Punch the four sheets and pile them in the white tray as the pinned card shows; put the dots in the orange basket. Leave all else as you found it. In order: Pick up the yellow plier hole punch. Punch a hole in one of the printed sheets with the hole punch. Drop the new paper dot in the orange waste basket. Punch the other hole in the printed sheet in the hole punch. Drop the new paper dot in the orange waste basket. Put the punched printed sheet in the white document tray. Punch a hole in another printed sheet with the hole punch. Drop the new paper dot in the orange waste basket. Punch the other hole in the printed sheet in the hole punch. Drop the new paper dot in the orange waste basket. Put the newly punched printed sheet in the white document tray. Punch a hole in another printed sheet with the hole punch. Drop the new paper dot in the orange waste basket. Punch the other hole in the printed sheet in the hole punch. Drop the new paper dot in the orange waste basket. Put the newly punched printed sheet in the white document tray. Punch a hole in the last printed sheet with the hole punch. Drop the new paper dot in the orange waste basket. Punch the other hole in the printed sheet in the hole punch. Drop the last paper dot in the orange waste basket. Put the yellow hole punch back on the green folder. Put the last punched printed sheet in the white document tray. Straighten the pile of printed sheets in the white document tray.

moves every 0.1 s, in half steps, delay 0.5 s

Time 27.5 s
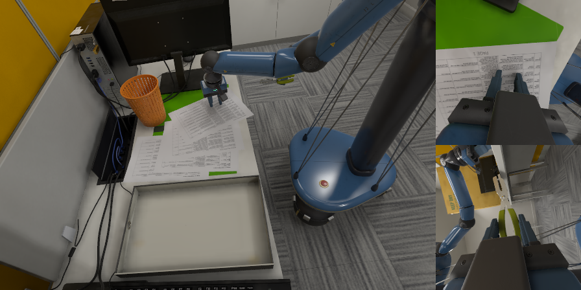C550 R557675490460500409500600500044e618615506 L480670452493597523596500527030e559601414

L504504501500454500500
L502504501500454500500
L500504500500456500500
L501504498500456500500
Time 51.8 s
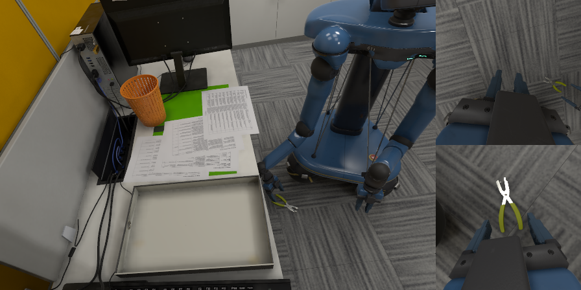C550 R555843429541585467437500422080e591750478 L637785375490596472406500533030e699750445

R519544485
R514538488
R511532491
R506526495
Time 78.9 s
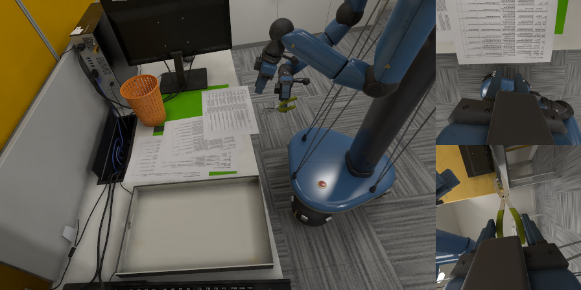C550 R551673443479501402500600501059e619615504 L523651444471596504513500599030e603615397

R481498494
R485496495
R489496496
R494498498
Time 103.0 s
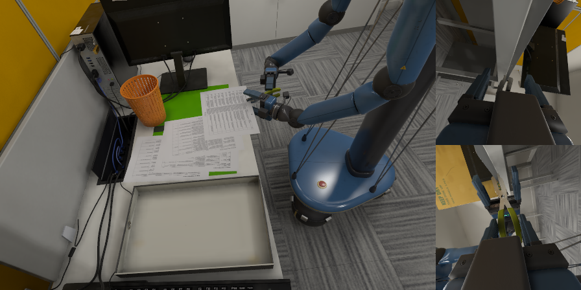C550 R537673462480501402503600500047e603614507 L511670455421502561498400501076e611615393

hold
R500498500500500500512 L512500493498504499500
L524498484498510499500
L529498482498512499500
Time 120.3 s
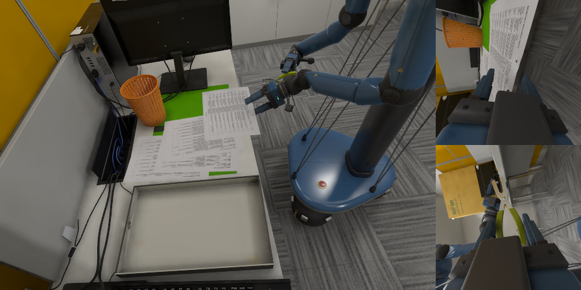C550 R559675490455502411504600500060e621615501 L514670442410544494544590503060e612614386

L500500500500500500460
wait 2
L500498500500500500460
L500498500500500500470
hold
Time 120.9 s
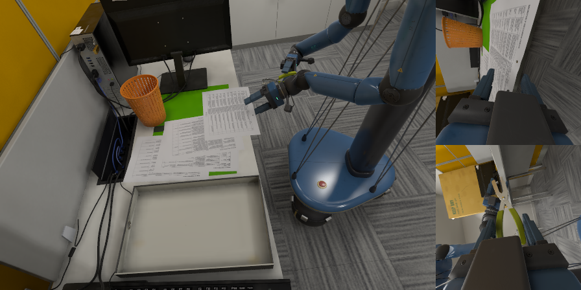C550 R559675490455502411503600500060e621615501 L514670441410544494544590503060e612614386

hold
hold
hold
hold
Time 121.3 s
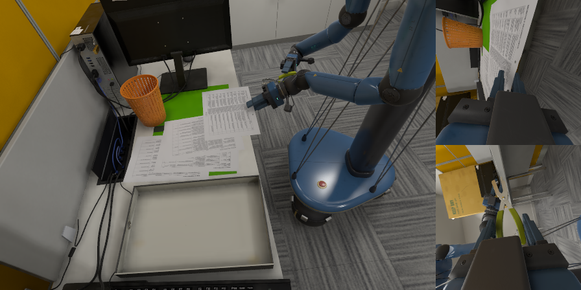C550 R559675490455502411503600500060e621615501 L514670442410544494544590503020e611614386

hold
hold
L494486498500498492500
L487460496501498475500
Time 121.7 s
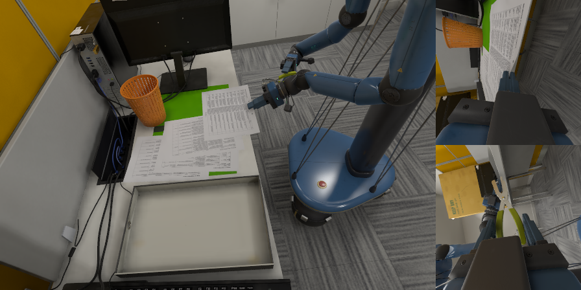C550 R559675490455502411504600500060e621615501 L514670441410544494544590503002e611614386

L478438495501498463500
L476432495502500459500
L472430496502502461500
L464428495502502461500
L456424493501500463500
L451424489500498465500
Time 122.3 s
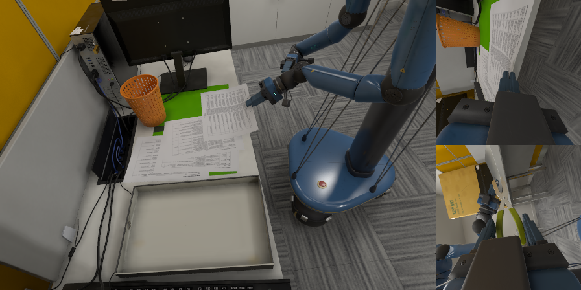C550 R559675490455502411503600500060e621615501 L512664441417555494555584504002e612614386

L446424484502494467500
L442424476502490471500
L439426469503484476500
L435430461505478478500
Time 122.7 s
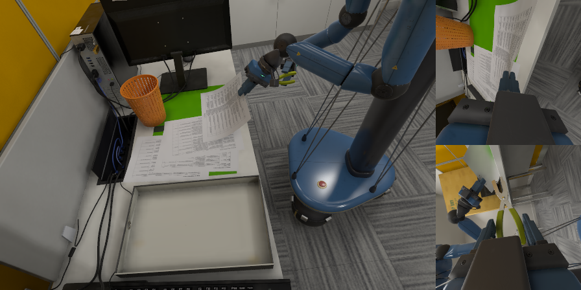C550 R559675490455502411503600500060e621615501 L504648439437577496577563505002e607615394

L429440451505470483500
L426456440510460488500
L425468431513452491500
L426474427514450494500
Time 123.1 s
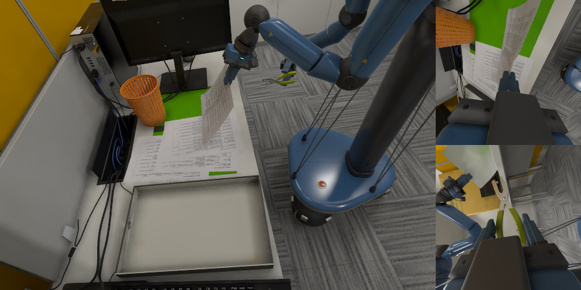C550 R559675490455502411504600500060e621615501 L492631435456590495589544511002e586614405

L429478426514448496500
L433480425513448498500
L443482426515448498500
L455482428515448498500
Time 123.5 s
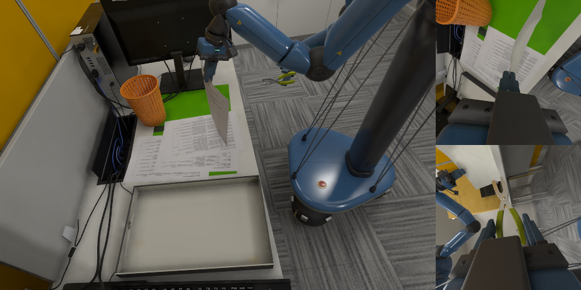C550 R559675490455502411504600500060e621615501 L476620423469595492587532537002e563606409

L465484429515450498500
L477486430515450500500
L486488431515448500500
L494490431515448500500
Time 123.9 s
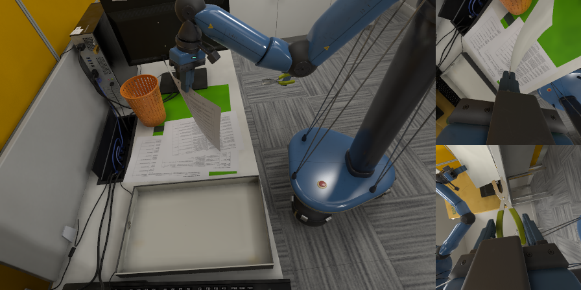C550 R559675490455502411504600500060e621615501 L461615406476597492566523571002e548596404

L498490430515448500500
L500492431515450500500
L502492432515450500500
L506492433515448500500
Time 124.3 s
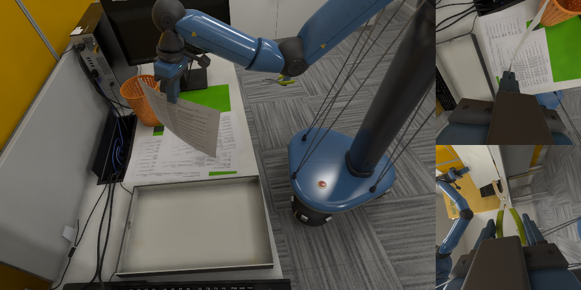C550 R559675490455502411504600500060e621615501 L455612390479598495534512593002e539590396

L510492432515448500500
L512494433514448502500
L516496434514448502500
L521498433514448502500
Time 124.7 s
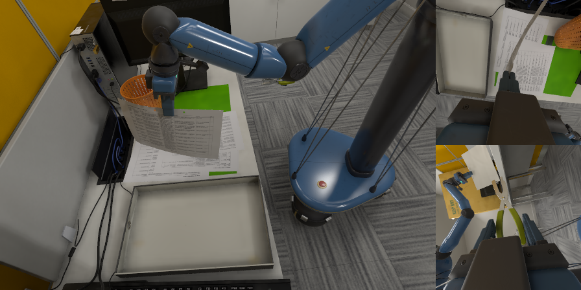C550 R559675490455502411504600500060e621615501 L454610375481598498495501600002e537587388

L525500432512448502500
L527500433511448504500
L528500435511448504500
L529500434512448502500
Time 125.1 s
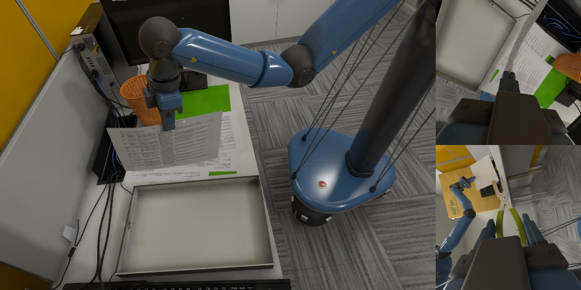C550 R559675490455502411504600500060e621615501 L457609360480598501456490589002e538586380

L531500434512448502500
L533500435511448504500
L536504438511448505500
L540510443511452505500
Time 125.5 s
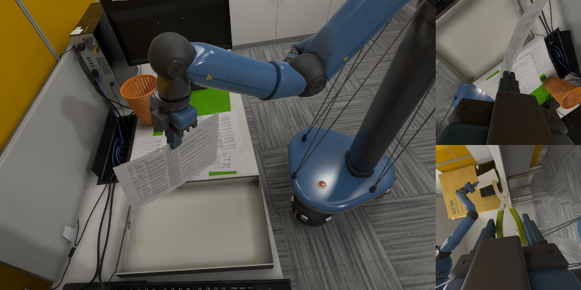C550 R559675490455502411504600500060e621615501 L463609345477597502425481563002e542587372

L545520455510460509500
L547532468506470514500
L548544481503482518500
L546554493502492520500
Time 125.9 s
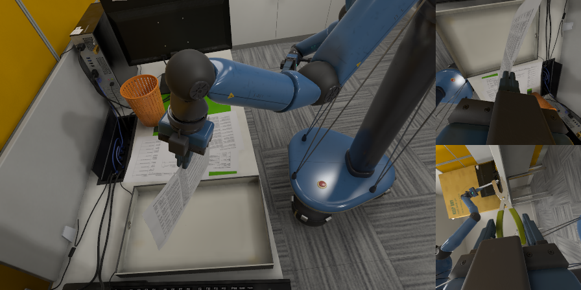C550 R559675490455502411504600500060e621615501 L471609329473596501406473522002e548589364

L544558499501498523500
L546558501499500523500
L550558501499502523500
L552556501499500525500
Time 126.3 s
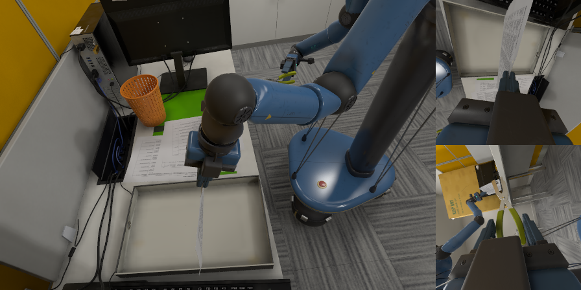C550 R559675490455502411504600500060e621615501 L480615321465594499406465499002e556595364

L554554502499500525500
L552552501499500523500
L548548500501500523500
L546544500501500523500
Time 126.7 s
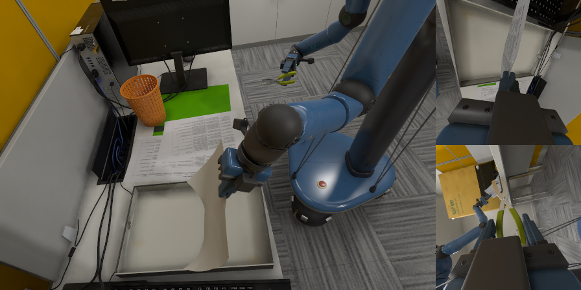C550 R559675490455502411504600500060e621615501 L490628321450587498414450498002e573606371

L546540500500500521500
L544536501498500520500
L542536500500500521500
L539534502500500519500
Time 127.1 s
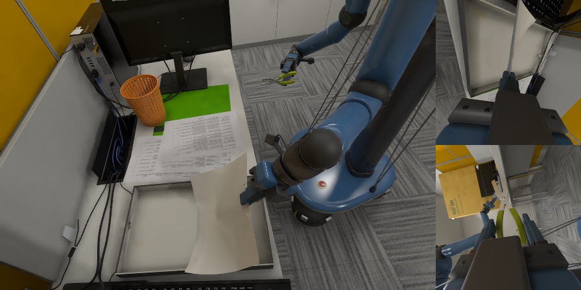C550 R559675490455502411503600500060e621615501 L502640322435576498424435498002e589613381

L539532502500500519500
L540532500500500521500
L532526499499500516500
L515512500
